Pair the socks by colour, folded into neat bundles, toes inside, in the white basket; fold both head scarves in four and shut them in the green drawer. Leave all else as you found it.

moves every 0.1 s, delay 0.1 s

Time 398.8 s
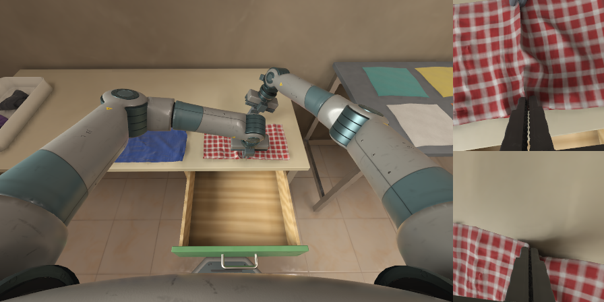C555 R521672407463593500593537499002e581593331 L519674364501596528600499498004e437585336 E500555

L498503499
hold
hold
L498504499
hold
L498503499
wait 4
R500494499501500499500 L498497499499500501500
R500489499501501498500 L498491499498500501500
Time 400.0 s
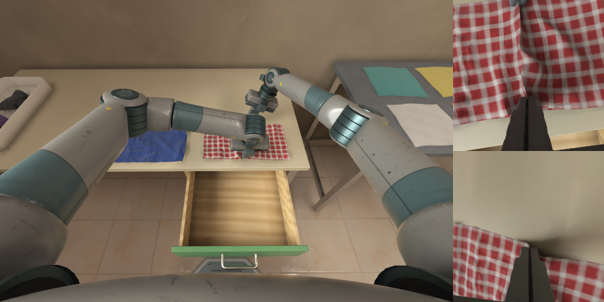C555 R521672407463593500593537499002e580593331 L519674364501596528600499498002e437585336 E500555

R500484499500501497500 L499485499498499501500
R499482498500500496500 L500480499498499500500
R500481498500500496500 L500480498498500500500
R500481498500500496500 L500480499498500500500
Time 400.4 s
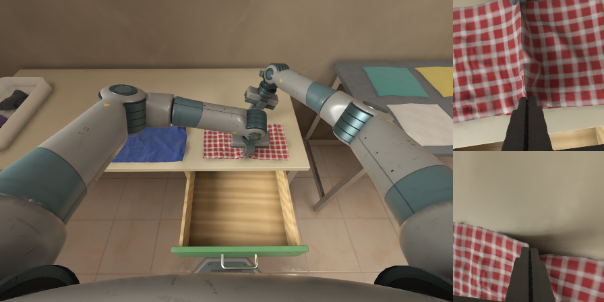C555 R521668407466594501594534499002e582590331 L519670364500597526600500499002e437583337 E500555

R500480498500500497500 L500480499498500500500
R499481498500500497500 L500479499
R500481498500500497500 L500480499498500500500
R499480499500500497500 L500480499
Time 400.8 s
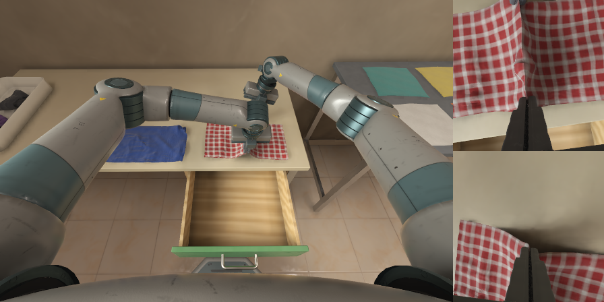C555 R521662407470595501595530499002e583587332 L519663364500597524600500499002e437579338 E500555

R500480499500500497500 L500480499498500500500
R499481498500500497500 L500481499
R499486499 L500486499
L500491499
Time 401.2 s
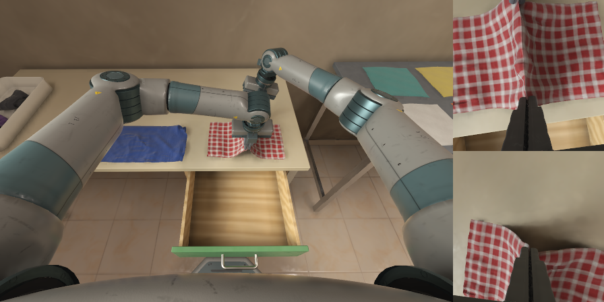C555 R521656407473596501596527498002e584583333 L519657364500597522600500499002e436575339 E500555

hold
hold
hold
R500489498500500499500 L500490499
R499479498500500498500 L500480499499500499500
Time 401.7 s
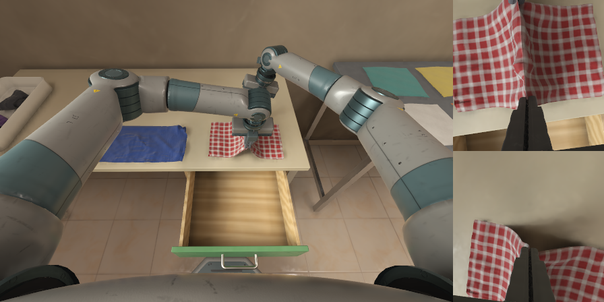C555 R521655407474596501596526498002e583582333 L519656364500598522600500499002e436574339 E500555

R499471499500500497500 L500472499
R499469499 L499469498499500498500
R499469498499500497500 L499468498499500498500
R499469498 L499469499499500498500
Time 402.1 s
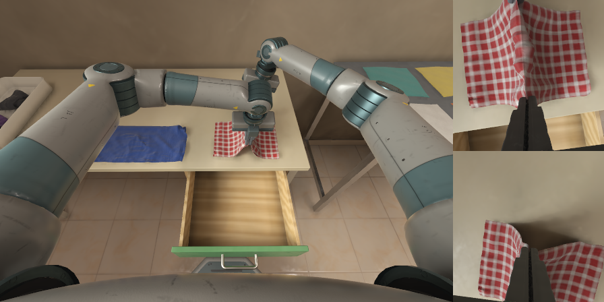C555 R521648407476597501597524498002e584578335 L520649364501598521600499499002e435570340 E500555

R499468498500499497500 L500469499498500498500
R499469499500499497500 L500468499
R500468499500500497500 L500468498499500498500
R499469498500500497500 L500468498499500498500
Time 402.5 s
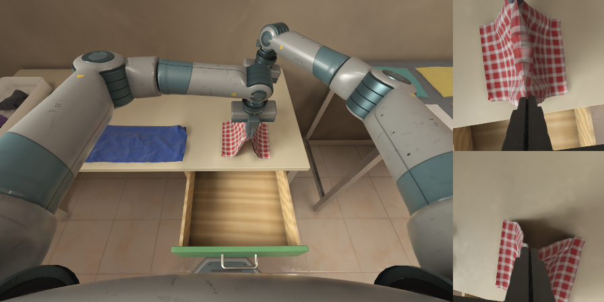C555 R521638407479598501598521499002e584572336 L520639364503598520600497499002e433565341 E500555

R500471496 L500471497
R500474494500500498500 L501474495499500499500
R501475493500500498500 L502475493499500499500
R501476492499500498500 L502476492499500499500
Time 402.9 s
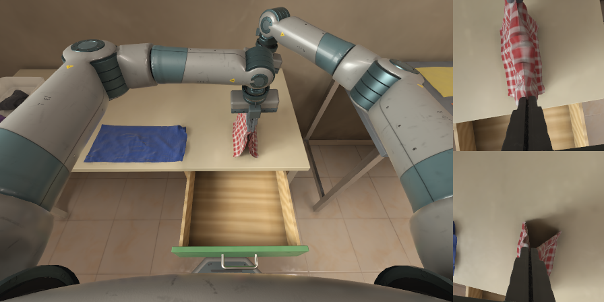C555 R521629406481598501598519499002e584567337 L520630364505598519600495499002e432559341 E500555

R501476492499500497500 L501476492499500499500
R501477491 L501477491499500499500
R504482485500500497500 L504482485499500499500
R507489478500500497500 L507489478498500498500
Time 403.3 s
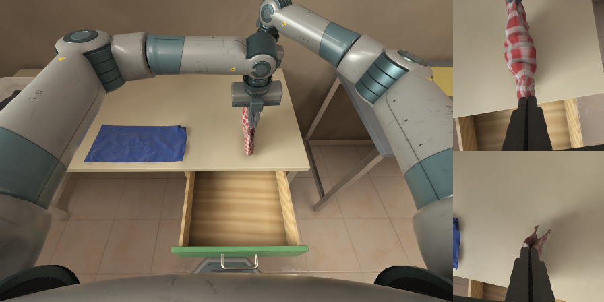C555 R521623404484599500599516498002e585563337 L521623362506598518600494499002e432555342 E500555

R510493472500500497500 L510493472
R510495470500500497500 L511495470
R510496469500500497500 L511496469499501499500
R510496469499500497500e516505494 L510496469498501499500
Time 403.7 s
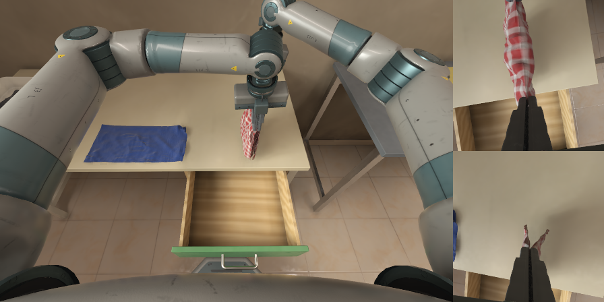C555 R523619398487599500599513498002e592562336 L523620355508598516600492499002e433554342 E500555

R510496469499500497500 L509496469
R510496469499500497500 L509496469498500498500
R509496469500499497500 L510496470
R510496469500500497500 L510496469
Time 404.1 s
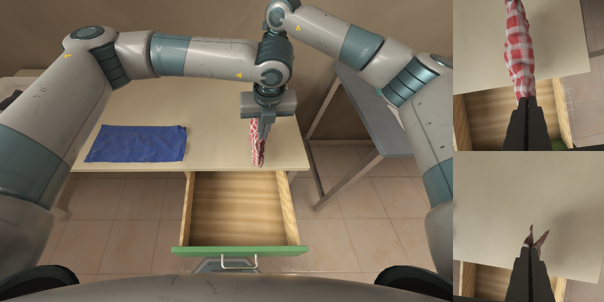C555 R527618387490600500600510498002e599563333 L527618344509599515600491499002e436554342 E500555

R509498469499500497500 L510498469499500499500
R509500470499500497500 L509500470499500499500
R509501470499500496500 L509502470498500498500
R509502470 L509503470
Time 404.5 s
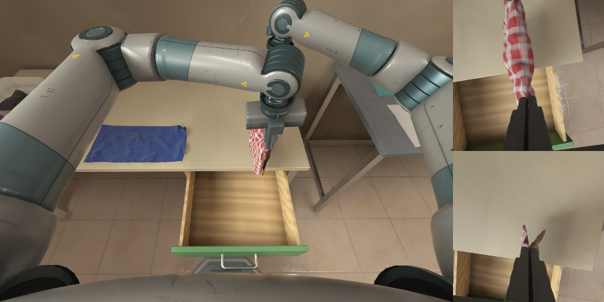C555 R530617378493600500600507499002e604563331 L530618335510598514599490499002e440555342 E500555

R508502470500500496500 L508503470e512511499
R508502470 L508502470499500498500
R509502470500500497500 L509502470
R509502470499500497500 L509502470499500498500
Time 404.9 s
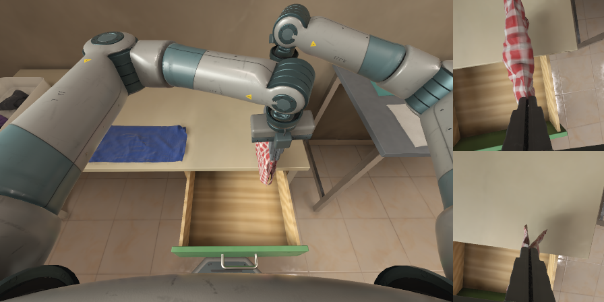C555 R533618368497600501600503499002e609564328 L533619326512599513599488499002e445557342 E500555

R508502470499500496500 L509502470
R508502470499500496500 L508502470499501499500
R508502470 L508502470499501499500
R508502470500500497500e511494494 L508503470499500498500
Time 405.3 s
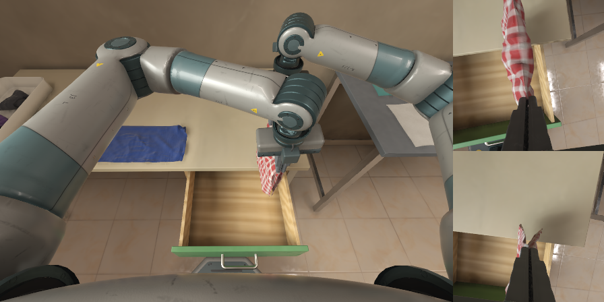C555 R536619359501600500600499499002e613564326 L536620317513598512599487499002e450559341 E500555

R509503470500500497500e510487495 L509503470499500498500
R509503471500500496500e511488495 L509504470
R508507472499500496500e507496496 L509508472499500498500
R508513473499500495500e506505496 L508513474498500498500
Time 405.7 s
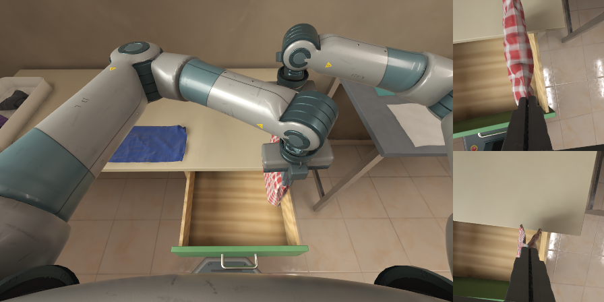C555 R539621350504600501600496499002e616562324 L539621307515598511599485499002e456561340 E500555

R508517474499500495500e503507497 L509517474
R508519475500500495500e501510497 L509519475498501498500
R508519475500500495500 L509519475499501498500
R508518476500500495500 L508518476499500497500
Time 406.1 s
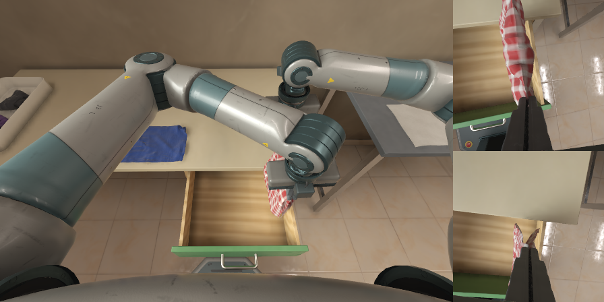C555 R542626342509600500600491499002e618563323 L543626299517598509599483499002e461565339 E500555

R505513483 L506513482
R502507490
hold
hold
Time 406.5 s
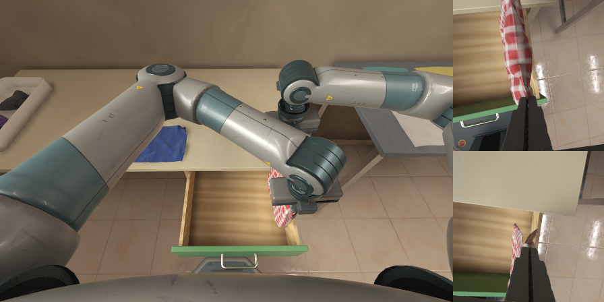C555 R545631336513599500599487499002e618566322 L545631293519598508598481499002e464570337 E500555

hold
hold
hold
L498499499
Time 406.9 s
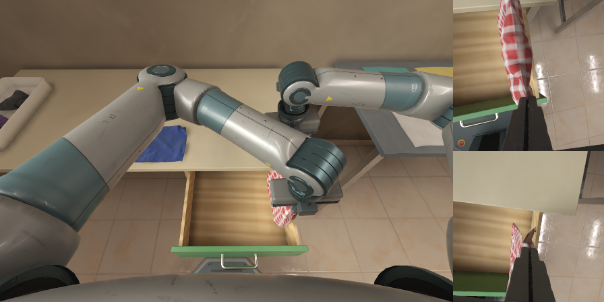C555 R545631336514599500599486499002e618566322 L545632293519598508598481499002e464570337 E500555

hold
hold
hold
L499499498
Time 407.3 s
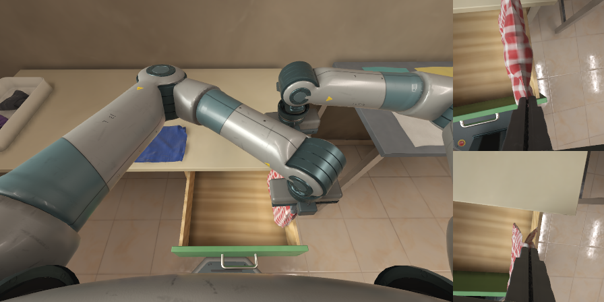C555 R545631336514599500599486499002e618566322 L545632293519598508598481499002e464570337 E500555

hold
hold
hold
hold
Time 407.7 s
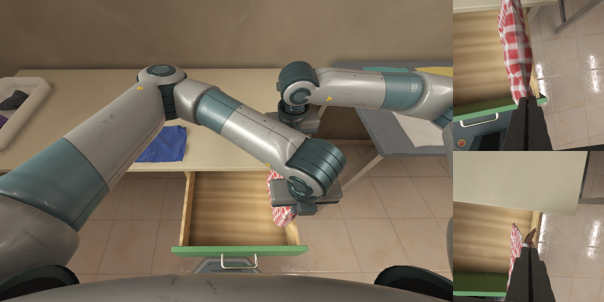C555 R545631336514599500599486499002e618566322 L545632293519598508598481499002e464570337 E500555

R499506498500500498500 L499506498
R500513497 L499512498
R500519497500500497500 L499518497499501500500
R500521497 L499520497499501499500
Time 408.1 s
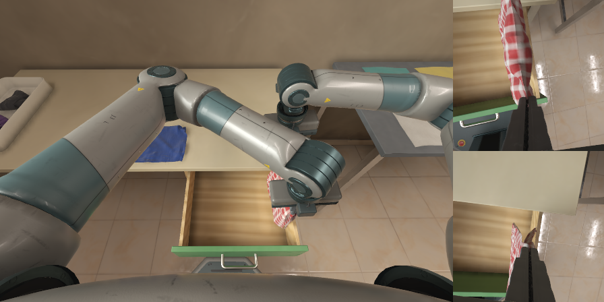C555 R545633335515599499599485499002e618567322 L545633293519598508598481499002e464571337 E500555

R499521497500500497500 L499521497
R499521497 L498521497499500499500
R499521497500500497500 L499520497499500499500
R500521496500500497500 L499520496
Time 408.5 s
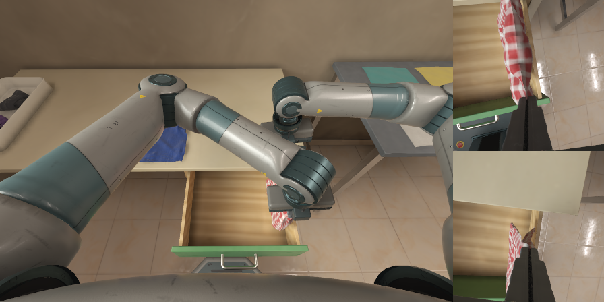C555 R545640335517598499598483499002e616571322 L545640292520598507598480499002e463576336 E500555

R500521496501500497500 L499520497499501499500
R500521497501500497500 L499520497
R503521497 L502521497499501498500
R505520498500500498500 L505520498
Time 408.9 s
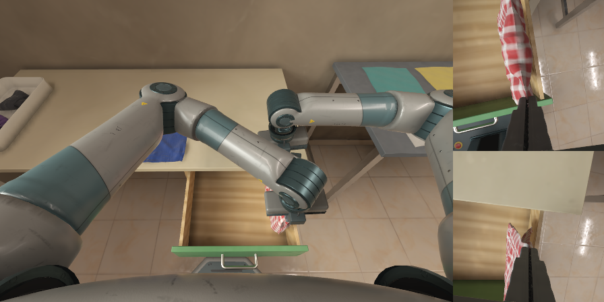C555 R545647334520598500598480499002e615576322 L545647292520598506598480498002e461581335 E500555

R508520499500500498500 L507521499500500498500
R509520499500500497500 L509520499500500497500
R509520498 L509520499
R509520499501500497500 L509520499500500497500
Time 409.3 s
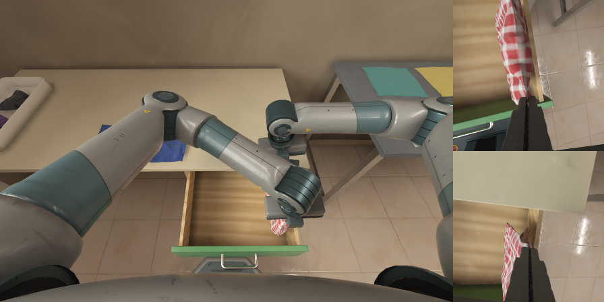C555 R547653334522597499597478499002e615579321 L547653291522597505598478498002e461586334 E500555

R509520499 L509520499500500497500
R509520499500500497500 L508520499
R505517499 L504518499500500497500
R501515499500500498500 L500515498
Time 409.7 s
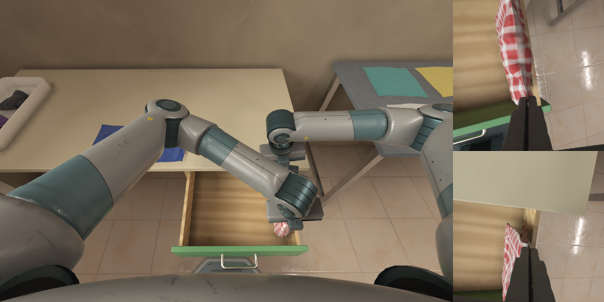C555 R551661334525597500597475498002e616582319 L550661291525597505597475498002e461590332 E500555

R497513499 L496513499
R494512499500499498500 L494512499500500498500
R489511499 L490512499
R485511500500500498500 L486511499500500498500
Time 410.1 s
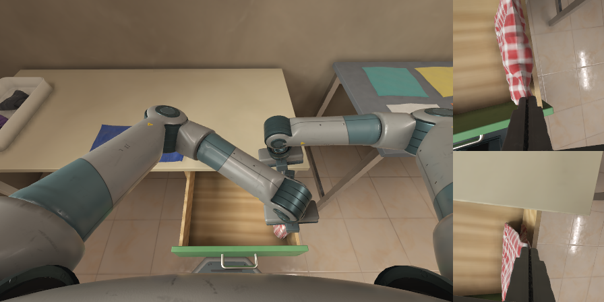C555 R551666334527596499596473499002e614585319 L550666291527596505596473498002e459594331 E500555

R483511500 L483511499
R481510499501500498500 L481510499500500498500
R481510499 L480510499
R479509499 L479510500
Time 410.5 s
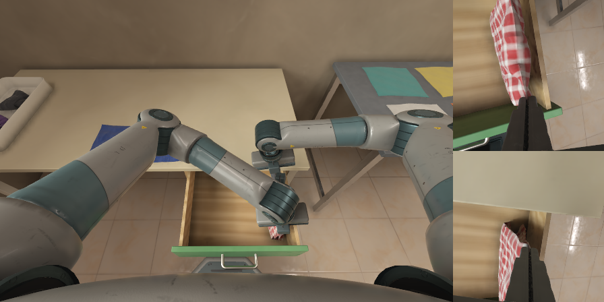C555 R547669334529596499596471499002e608588322 L546669291528596505596472498002e454596330 E500555

R479509499500500499500 L479509499500500499500
R479509499500500499500 L479509500
R479509499 L479509499500500499500
R479509500500500499500 L479509499
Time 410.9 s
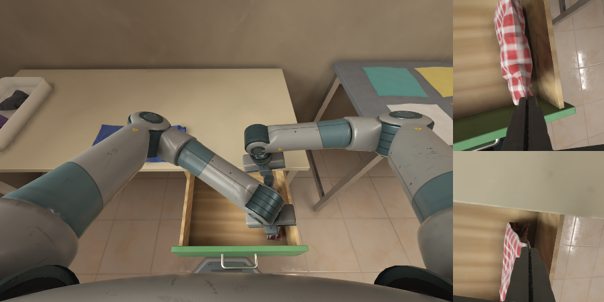C555 R540673334530595499595470499002e601591324 L539673291530595505595470498002e447599330 E500555

R480509500500500499500 L480509499500500499500
R481509499 L481510499500500499500
R482510499500500499500 L482510499
R483510499 L483510499500500498500
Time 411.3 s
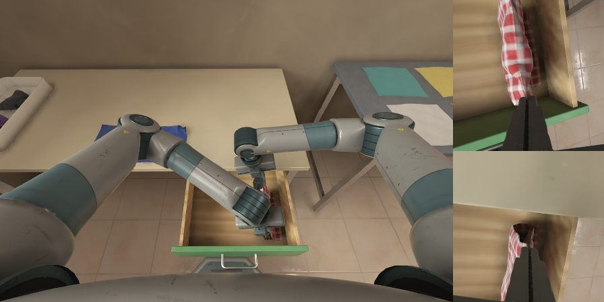C555 R533676334531595499595469499002e594594326 L533676291531595505595469498002e440600330 E500555

R483510499501500499500 L483510500
R484509499501500499500 L484509500
R488506499 L488506499
R494503499500500499500
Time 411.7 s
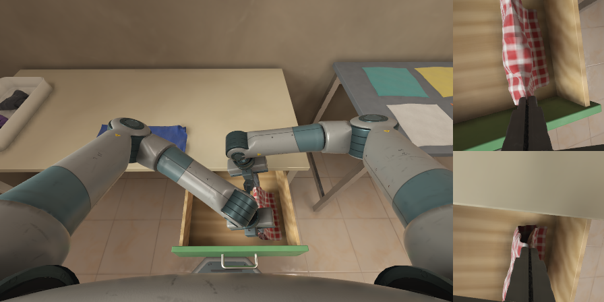C555 R528680334532595499595468499002e588597327 L527680292532595505595468498002e433602328 E500555

hold
hold
hold
hold
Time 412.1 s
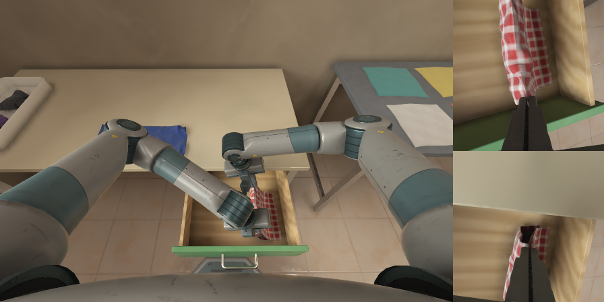C555 R527681334533594499594467499002e586597327 L526680292532595505595468498002e431603328 E500555

hold
R494504500 L494505500500500499500
R488509500 L489510500
R484513500500500499500 L485514499500499498500
R482514500 L483514499
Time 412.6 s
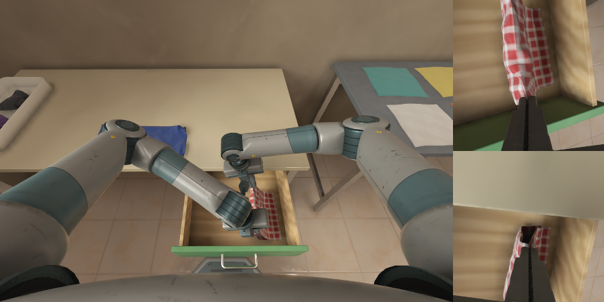C555 R525682334533594499594467499002e585598327 L524682292532594505595468498002e429603328 E500555

R481514500501500498500 L483515499500499498500
R482514500 L483515500501500498500
R482514499 L483515499500500498500
R482514499500499499500 L483515499500500498500
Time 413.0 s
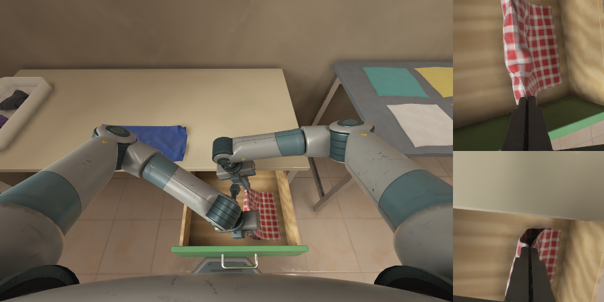C555 R520687334535594499594465498002e578601327 L519687292534594505594466499002e422606325 E500555

R483515499 L483516499
R483516500500500499500 L484517499
R485517500 L485517499500500499500
R485518499501500499500 L485518499
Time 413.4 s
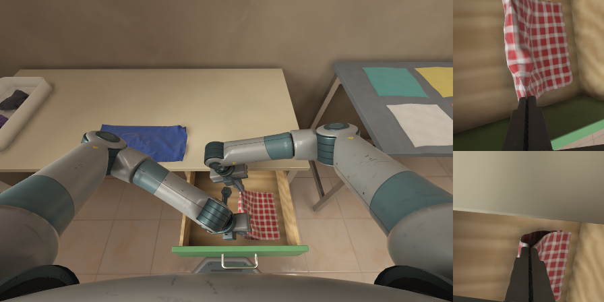C555 R514692334536593499593464499002e571604326 L514692292536593505593464499002e415608322 E500555

R486518499 L485518499500500499500
R485518499 L485518500
R485517500 L485518500
R485517499 L486517500501500499500
